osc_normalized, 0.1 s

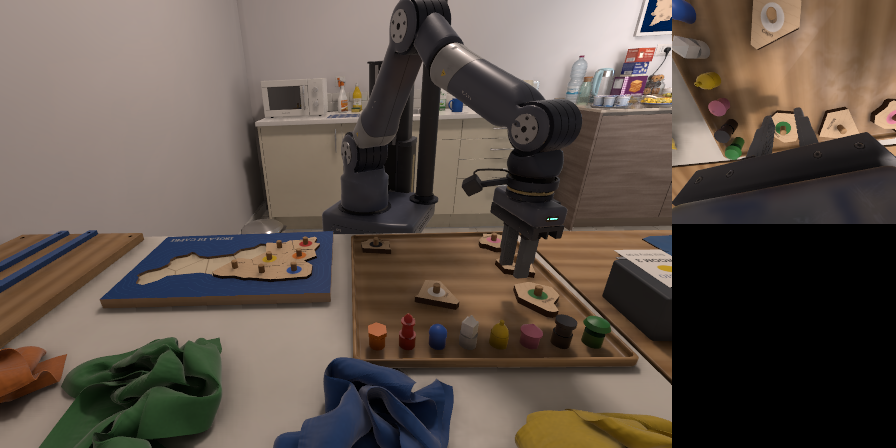R 386 417 873, 0 -1 -100, -82 -57 1, 31. Base. Camera 944 394 1170, -80 -45 -40, -47 88 -4

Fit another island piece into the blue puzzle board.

[-0.025, 0.084, -0.022, 0.000, 0.000, 0.000, 0.45, 0.000, 0.000, 0.000]
